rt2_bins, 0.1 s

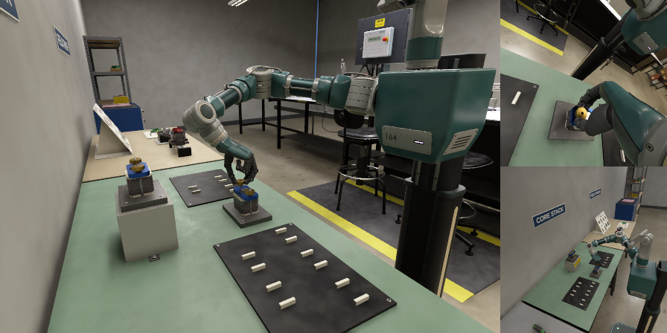R 449 -258 95, 0 0 -100, -94 34 0, 19, tips 15 29 124, 24 62 125, 7 64 125, -10 43 56, -22 42 51. Base. Camera 781 460 390, -43 -85 -31, -89 46 -3

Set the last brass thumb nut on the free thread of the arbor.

0 129 128 127 128 128 94 246 128 128 128 128 128 128 128 128 128 128 128 128 128 128 128 128 128 128
